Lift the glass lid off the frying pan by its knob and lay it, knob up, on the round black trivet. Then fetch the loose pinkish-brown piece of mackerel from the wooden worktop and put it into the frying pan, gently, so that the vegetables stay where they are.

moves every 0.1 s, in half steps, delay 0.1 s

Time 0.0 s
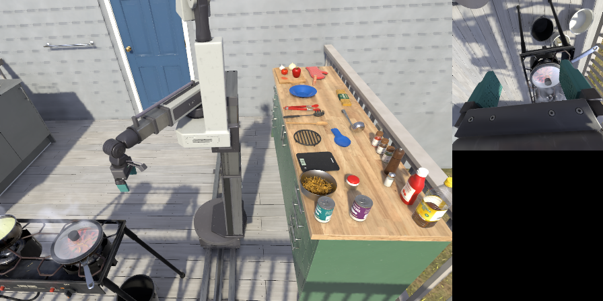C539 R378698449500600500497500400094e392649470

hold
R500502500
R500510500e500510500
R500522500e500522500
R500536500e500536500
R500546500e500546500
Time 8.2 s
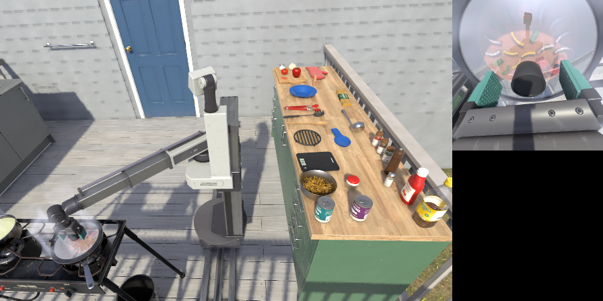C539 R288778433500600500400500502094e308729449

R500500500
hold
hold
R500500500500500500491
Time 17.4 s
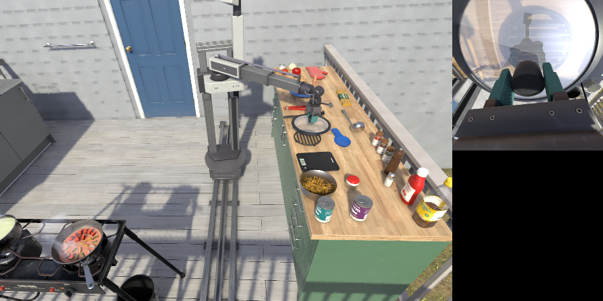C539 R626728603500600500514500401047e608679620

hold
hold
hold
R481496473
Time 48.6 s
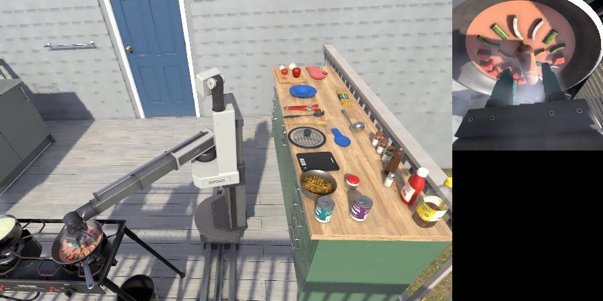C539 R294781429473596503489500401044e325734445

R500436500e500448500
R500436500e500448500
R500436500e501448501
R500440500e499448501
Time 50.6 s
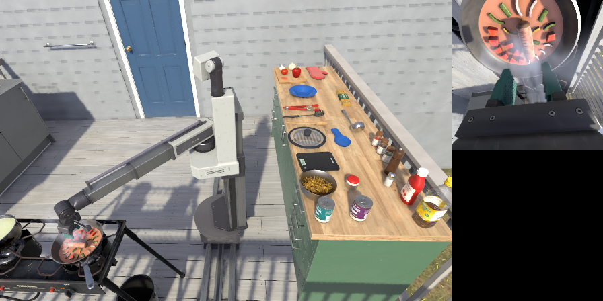C539 R295763429474597503489500401044e325715446

hold
hold
hold
hold
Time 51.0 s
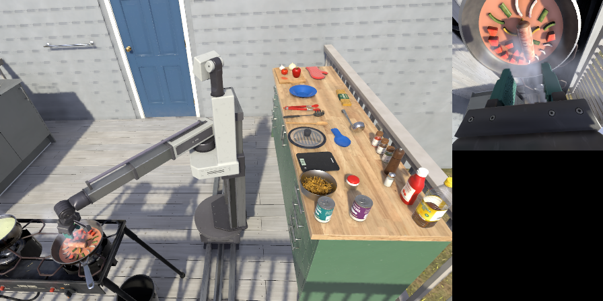C539 R295763429474597503489500401044e325715446

done
